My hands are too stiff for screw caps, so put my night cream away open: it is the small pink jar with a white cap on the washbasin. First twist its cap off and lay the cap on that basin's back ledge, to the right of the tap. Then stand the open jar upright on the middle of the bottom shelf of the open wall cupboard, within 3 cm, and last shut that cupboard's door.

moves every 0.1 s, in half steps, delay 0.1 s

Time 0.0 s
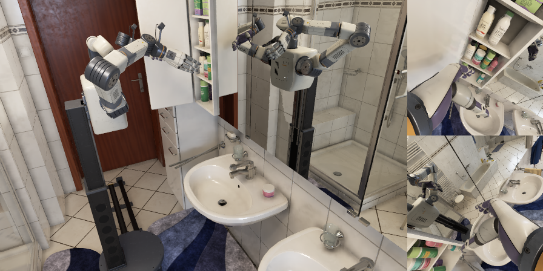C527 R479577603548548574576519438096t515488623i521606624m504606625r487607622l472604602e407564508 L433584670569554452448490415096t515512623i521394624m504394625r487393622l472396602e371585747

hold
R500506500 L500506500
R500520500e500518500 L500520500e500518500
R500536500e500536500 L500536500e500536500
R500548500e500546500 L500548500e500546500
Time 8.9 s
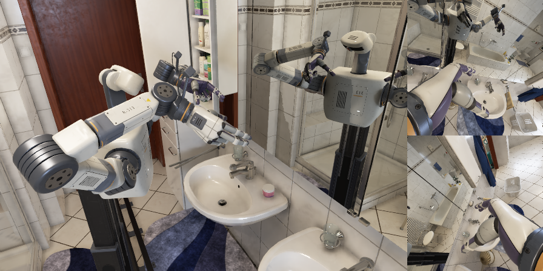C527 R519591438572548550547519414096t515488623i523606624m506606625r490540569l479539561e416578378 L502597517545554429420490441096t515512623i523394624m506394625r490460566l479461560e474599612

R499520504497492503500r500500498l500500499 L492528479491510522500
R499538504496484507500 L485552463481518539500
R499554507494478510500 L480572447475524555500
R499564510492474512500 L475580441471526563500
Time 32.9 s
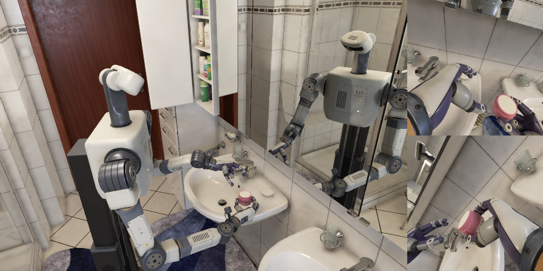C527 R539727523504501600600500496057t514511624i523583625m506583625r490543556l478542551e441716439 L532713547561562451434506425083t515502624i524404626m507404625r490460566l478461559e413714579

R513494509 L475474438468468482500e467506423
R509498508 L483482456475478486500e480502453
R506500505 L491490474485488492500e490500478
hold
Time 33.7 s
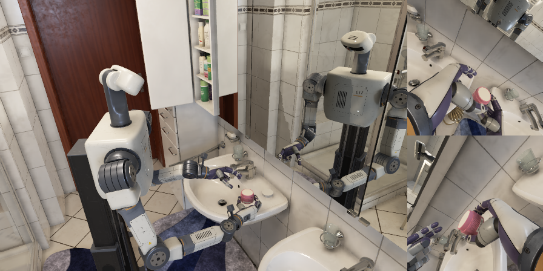C527 R542726525504501600600500496057t514511624i523583625m506583625r490543556l478542551e444715440 L527707535578542454452494413083t515502624i524404626m507404625r490460566l478461559e404716561

L511510494e515502508
L522520487e528504519
L534530482e546504530
L540536479e552502532
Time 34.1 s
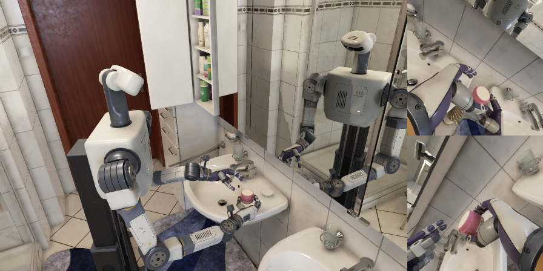C527 R542726525504501600600500496057t514511624i523583625m506583625r490543556l478542551e444715440 L531710533578542454452494413083t515502624i524404626m507404625r490460566l478461559e408716562

L537536482e550500528
L530532484e543498524
L522528487e537498525
L516524490e528498519
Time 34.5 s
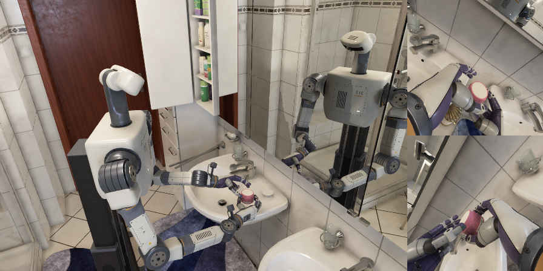C527 R542727525504501600600500496057t514511624i523583625m506583625r490543556l478542551e444715440 L538718529578542454452494413083t515502624i524404626m507404625r490460566l478461559e418717568

L511516494
L507508498
hold
hold
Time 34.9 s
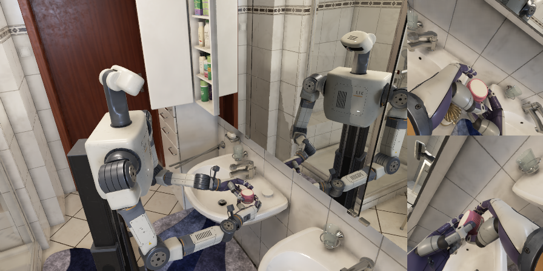C527 R542727525504501600600500496057t514511624i523583625m506583625r490543556l478542551e444715440 L541721528578542454452494413083t515502624i524404626m507404625r490460566l478461559e422716570

hold
Lt500487500i500511500m500512500
hold
Lt500488500i500511500m500512500
Lt500499500m500506500
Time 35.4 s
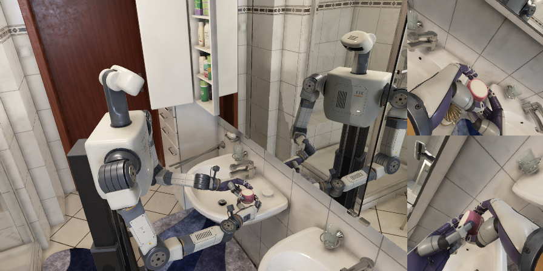C527 R542726525504501600600500496057t514511624i523583625m506583625r490543556l478542551e444715440 L540721528578542454452494413064t515493624i524413626m507413625r490460566l478461559e422716570

Lt500489500i499503500m500504499r500500499l501500499
Lt501472496i499510499m499511497r500500497l501499498
Lt503457489i498517498m499519495l501500497
Li499516498m499520495r500500497l501500497
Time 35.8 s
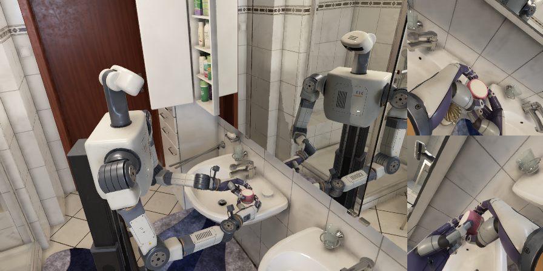C527 R542727525504501600600500496057t514511624i523583625m506583625r490543556l478542551e444715440 L540721528578542454452494413054t516488624i523419626m506417625r490460565l479461558e422716570

Lt502457486i499521496m500525493r500500497
Lt502459487m500525494r500500497l500500498
Rt505539490 Lt501463490i499518497m500522495r500500497l500500498
Lt500468493i498514498m499518497l500500498
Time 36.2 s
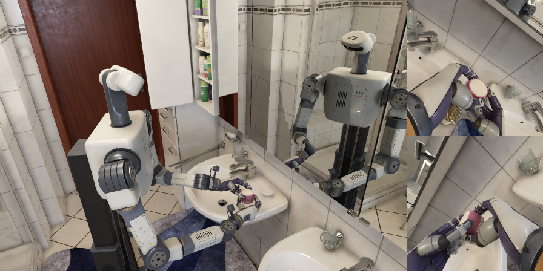C527 R542727525504501600600500496057t514511624i523583625m506583625r490543556l478542551e444715440 L540721528578542454452494413052t516486624i524420625m507417625r491460561l479461555e422716570

Lt499474495i499511499m499515498r499499497l500499498
Rt502520497i500491499m500490498 Lt499482497i499507499m500511498l500499498
Rt499500500i500499500m500499500 Lt499485498i500505499m500509498
Rt500498500i500502500m500502500 Lt498486498i500504499r500499499l500499499
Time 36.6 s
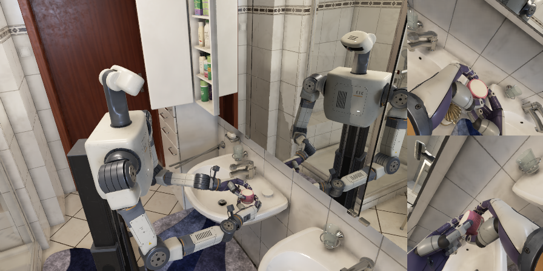C527 R542727525504501600600500496058t514510624i523583625m506583625r490543556l478542551e444715440 L540721528578542454452494413054t516488625i524420625m507417625r490459558l479460552e422716570

Rt501497500i500504500m500504500 Lt499480497i499507499m500512498
Rt502489499i500510500m500510500r500499502l500499501 Lt501470494i499511499m500516497r500498499l500499499
Rt502486500i500514500m500515500r500497503l500499503 L498500499500500500500t503465492i499514498m499519496
Rt501491500i500507500m500508500r500498506l500499503 Li499514498m499520495
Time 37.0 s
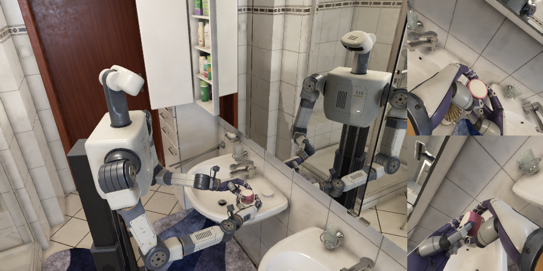C527 R542726525504500600600500496075t514501624i523591626m506592626r490542557l478541552e444715440 L540721528578542454452494413053t514487624i524421625m507417625r490458556l478459551e422716570

Rt500498501m500502500r500499504l501499506
Rt500502500 L501492498t503468492m500519495
Rt500502500r500500502l501499504 L500482500t503469493i499512498m500518496
R500500497 L499468502t503472494m500517496
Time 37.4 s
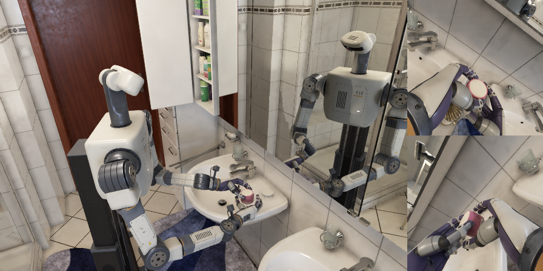C527 R542726525504501600600500496084t515497624i523596626m506597626r490540562l479540558e444715440 L540720528578542454452494413053t514487624i524421625m507417625r490457556l478458551e422716570

R501500493r500500502 L499450504t503473495i499511499m499516497
R499500486r500500502 L491446522500496500500t503475495i499510499e508496512
R498500475e497498479 L479456551500490500500t503476496i499509499m499515497e490494526
R498500472r499500502e497498476 L470474577500486500500t502477496e470492535
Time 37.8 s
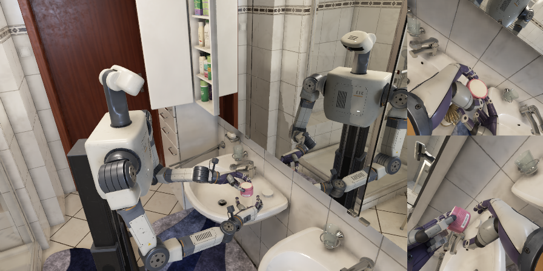C527 R542726523504501600600500496084t515497624i523595626m506597626r491540565l479539559e444715439 L539710531579542455454494412053t515487624i524420625m506417625r490457556l478458551e423716571

R499500477e497500482 L463488590500482500500e456490538
R497498482r500500501e496500486 L462496595500482500500e450488539
R499498480e496500486 L462498597500482500500t501475496i499510499m500515497e447484539
R499500477e496500486 L462498595500482500500t501474495i499511499m500516497e449482537
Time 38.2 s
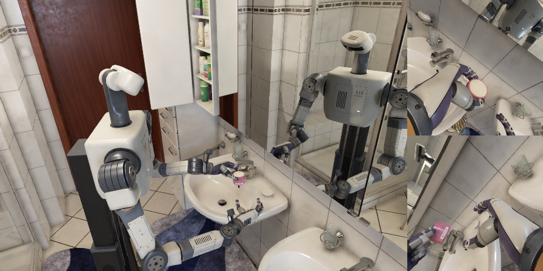C527 R541726518504501600600500496084t515498624i523595626m506597626r490540566l479539559e443715435 L532708551584543465465493407053t515487624i523420625m506417625r490457556l478458551e415714579

R498502475e495500485 L461498596500480500500t502473495e449480537
R498500475 L462498595500480500500t502472494e450478536
R498498472 L461498596500480500500m500517496e451476534
R498500472 L462496595500482500500e453474533
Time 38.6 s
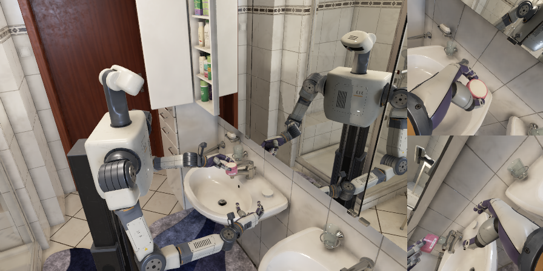C527 R541726513504501600600500496084t515498624i523595626m506597626r490540566l479539559e442715431 L524708572588543477478493403053t515487624i523420625m506417625r490457556l478458551e404709588

R495500472 L462494597500482500500e454472531
R494500473 L462490595501482498500e456470528
R493502472497502500500 L461486593501482498500t502474495m500516496e459468528
R491500474 L461482593500482500500e462466528
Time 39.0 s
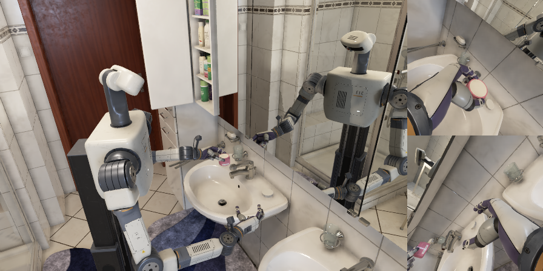C527 R540726507505501600600500495084t515498624i523595626m506597626r490540566l479539559e440715427 L516706593590542489491494401053t515487624i523420626m506417625r490457556l478458551e394703595

R488500474496502499500 L462478595500484500500e463466526
R485500471496504499500 L462474592500484500500e465464525
R479502466493504499500 L462472589500484500500e468464525
R473502461491506498500 L462468589500484500500e469462523
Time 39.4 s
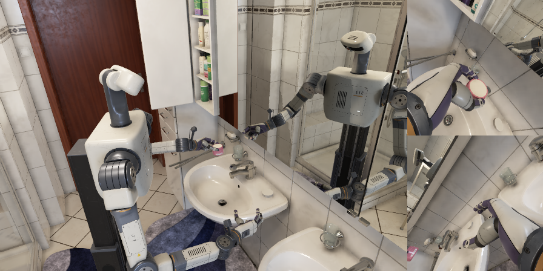C527 R538727501507504600600500493084t515498624i523595626m506597626r490540566l479539559e437714422 L507701614591542499502493400053t515487624i523420626m506417625r490457556l478458551e385695601

R468504458490508499500 L462464589500486500500t501475496i499510499m500515497e470462522
R462504459487510499500 L460458588500486500500e472462520
R458504460486510498500 L460456585502486501500e474464520
R454504462484510497500 L461452583502488501500e477464517
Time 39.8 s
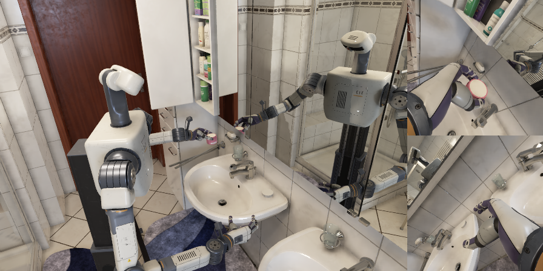C527 R530728492514513598599498487084t515498624i523596626m506597626r490540566l479539559e429712412 L499693633590542508512493401053t515487624i523421626m506417625r490457556l478458551e379687606

R452504463483510498500 L464450583500488500500t502473495i499511499m500516497e480464517
R454504462483510498500 L463446582500488500500t503472494i499511498e481462518
R455504463486512498500 L463444579500488500500
R455504463486512498500 L464444577501490498500e496492502
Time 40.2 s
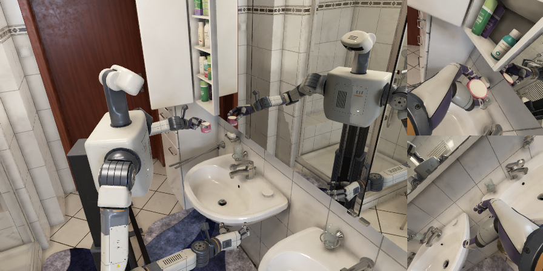C527 R521729483522525594598494479084t515497624i523596626m506597626r490540566l479539559e421705399 L491682651589543516521493402053t515487624i523421625m507417625r490457556l478458551e374678610

R454504465483510498500 L464444580501490498500t502471494m500517496e499496502
R454504465483510498500 L463444579500488500500e501490508
R455504463483512498500 L464442580500488500500e509498511
R454506465483512498500 L461444580500490500500t502473495e514498512
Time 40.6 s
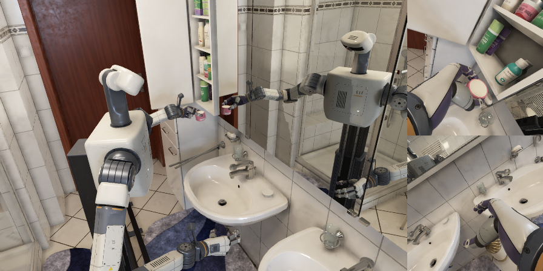C527 R511731475530536588595490472084t515497624i523596626m506597626r490540566l479539559e417695386 L484670668588542523528493404053t515487624i523420625m507417625r490457556l478458551e373676611

R454504465484510497500 L461444580500490500500e510484519
R460504470487508499500 L469450569502490501500e507476522
R473502479490506499500 L478464547e507482517
R486502488 L489480525501496498500t502474495i499510499m499516497e503492508
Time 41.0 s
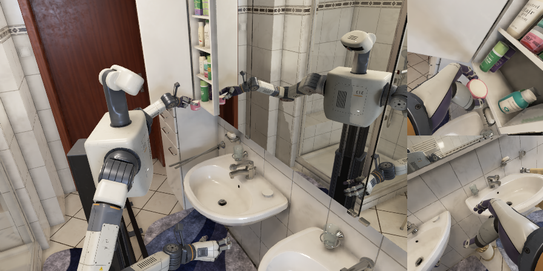C527 R502732468536546581593486466084t515497624i523596626m506597626r490540566l479539559e411688380 L476659684586543528534493406053t515487624i523420625m507417625r490457556l478458551e375673615

R495502493498502499500 L496492510
hold
hold
hold
L509500505500500503500
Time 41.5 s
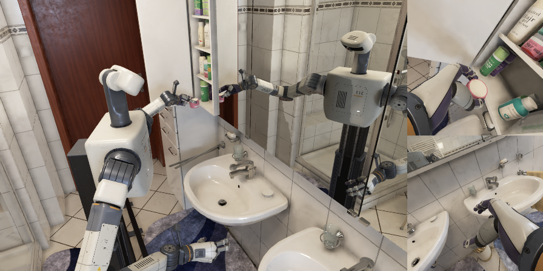C527 R501732467538546580592485465084t515497624i523596626m506597626r490540566l479539559e409687379 L475658687586542529535494407053t515487624i523420625m506417626r490457556l478458551e375672616

L522500514499500504500
L540500527499500507500
L555500538498498509500
L562498539498498509500e550458549
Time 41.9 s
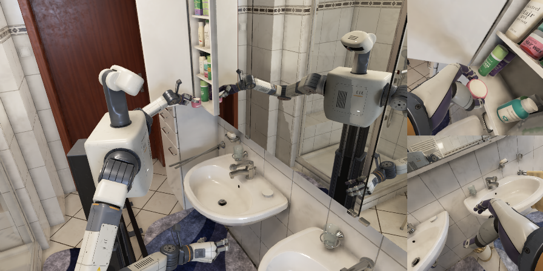C527 R501732467538546580592485465084t515497624i523596626m506597626r490540566l479539559e409687379 L480658690585545529535494407053t515487624i523420625m506417626r490457556l478458551e379669620

L562498536
L559500530500500503500
L558498527
L558498527e547462531
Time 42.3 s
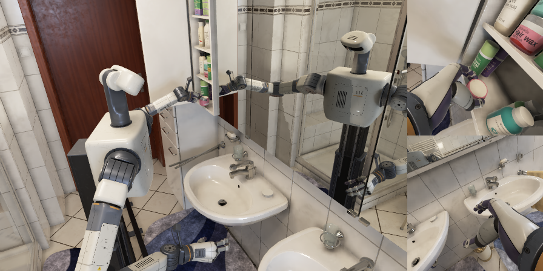C527 R501732467538546580592485465084t515497624i523596626m506597626r490540566l479539559e409687379 L493658698582549529536495407053t515487624i523420625m506417626r490457556l478458551e390662629

R500500500 L558500527e547458528
L557502526e545460524
L550504522e541462520
L529510515e525478511
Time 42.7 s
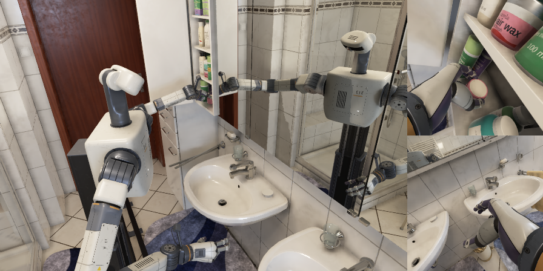C527 R501732467538546580592485465084t515497624i523596626m506597626r490540566l479539559e409687379 L506658703582549529536495407053t515487624i523420625m506417626r490457556l478458551e401654635

L510514504
L500512500
L498508499
L500504500
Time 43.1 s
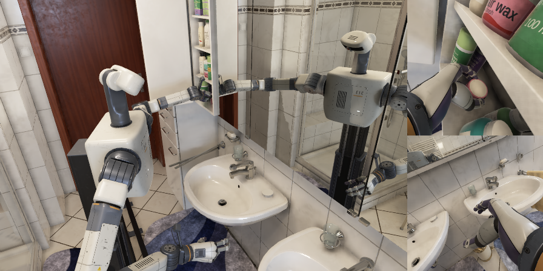C527 R501732467538546580592485465084t515497624i523596626m506597626r490540566l479539559e409687379 L510661705582549529536495407053t515487624i523420625m506417626r490457556l478458551e404651637

L500502500
hold
hold
Lt501487499i500505500m500508499
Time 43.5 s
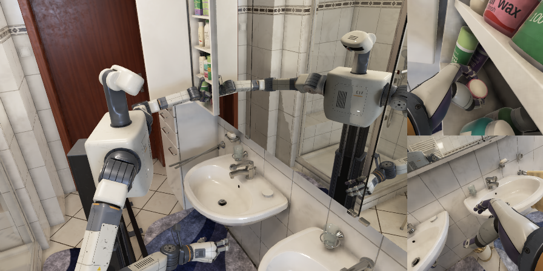C527 R501732467538546580592485465084t515497624i523596626m506597626r490540566l479539559e409687379 L510662705582549529536495407053t515487624i523420625m506417626r490457556l478458551e404651637

Lt500501500i500501500m500501500
Lt500502500i500498500m500498500
Lt500503500i500496500m500496500
Lt500510500i500489500m500490500r500501502l500501501
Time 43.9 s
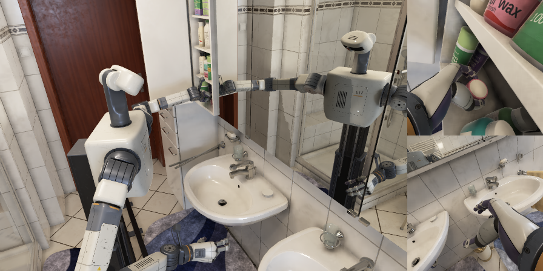C527 R501732467538546580592485465084t515497624i523596626m506597626r490540566l479539559e409687379 L510662705582549529536495407057t514490624i523419625m506416626r490457556l478458551e404651637

Lt500512500i500489500m500489500r500502504l501503503
Lt500507500m500495500r500501503l501502505
Lr500501506
L496498499m500501499r500501505l500500502
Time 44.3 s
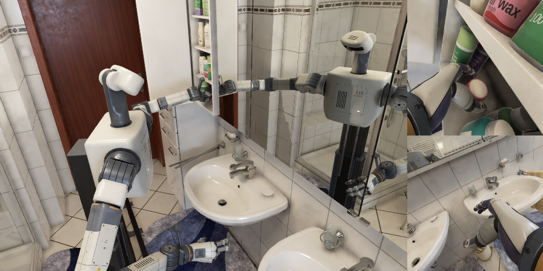C527 R501732467538546580592485465084t515497624i523596626m506597626r490540566l479539559e409687379 L510662705582549529536495407078t515500625i523408626m506406626r490459560l479461554e404651637

L491492495t501499500m500501499r500501505l500500502
L474490488r500500502
L449488476t500499500r500500501l500500502
L430490468e443542471
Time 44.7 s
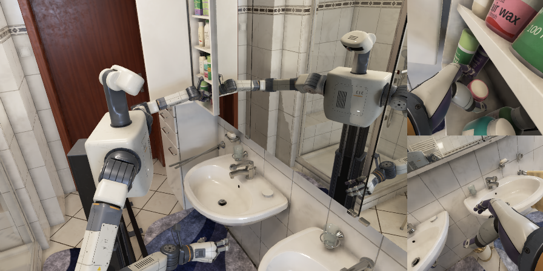C527 R501732467538546580592485465084t515497624i523596626m506597626r490540566l479539559e409687379 L507661704582549529536495407077t515499625i523407625m506407625r490460565l478461557e402653636

L421492463l501500502e437540466
L420494461e436540460
L420494464500502500500e439538457
L417494464e443548450
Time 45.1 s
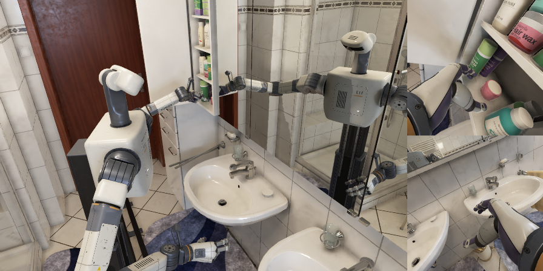C527 R501732467538546580592485465084t515497624i523596626m506597626r490540566l479539559e409687379 L491659697582549529536495407077t515499625i523407625m506407625r490460566l479461559e389662629

L413494466500504500500e450554442
L407492466500508500500
L403490468502510501500e448540435
L397490468502510501500e453542432
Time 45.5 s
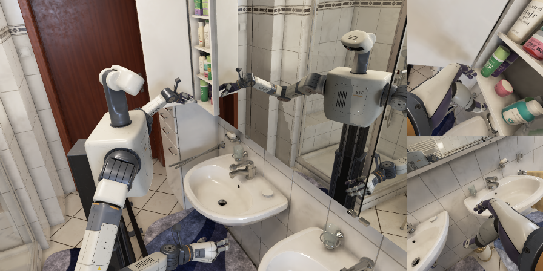C527 R501732467538546580592485465084t515497624i523596626m506597626r490540566l479539559e409687379 L472657689583549527534495406077t515499625i523407625m506407625r490460566l479461559e377672617

L402488470500510500500e452528434
L399488470500510500500e457524433
L398488471502510501500e467528434
L398490471502510501500
